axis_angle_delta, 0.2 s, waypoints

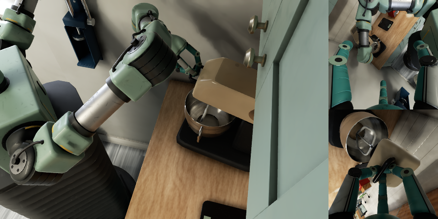R 572 -122 334, 42 -63 -65, 38 -53 76, 0, tips 0 -14 144, 8 1 142, -1 -1 144. L 302 86 637, 22 -65 -73, -95 -30 -2, 142, tips 0 82 147, 71 -41 147, -71 -41 147. Camera 202 -584 971, 26 50 -82, 86 -50 -3

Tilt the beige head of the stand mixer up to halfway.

right position: 1.0 -1.3 5.0; rotation: 0.86 0.52 -0.01 2.1; gripper: 1.4; thumb: 0.0 1.8 -1.0; index: -2.0 -0.7 -1.4; middle: 2.5 -1.3 -2.2
left position: -0.1 0.0 0.0; rotation: 0.17 -0.98 -0.05 0.1
